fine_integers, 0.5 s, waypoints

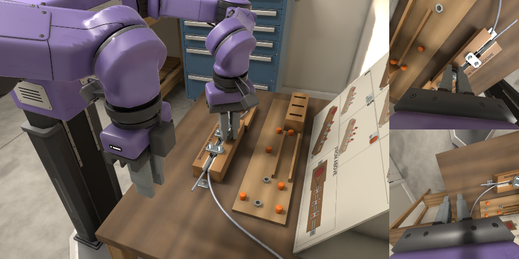R 418 -277 143, 0 0 -100, 1 100 0, 18. L 454 -14 60, 0 0 -100, -84 -54 0, 14. Base. Camera 623 -520 472, -36 71 -60, 91 42 -5
41766,-27685,14299,-199,-31373,13,1764,45393,-1440,5998,-27592,14985,-19,1357,0,0,0

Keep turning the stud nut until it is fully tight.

41778,-27681,14264,-197,-31368,13,1764,45844,-553,6012,-31392,-227,-9,2022,0,-1,-3
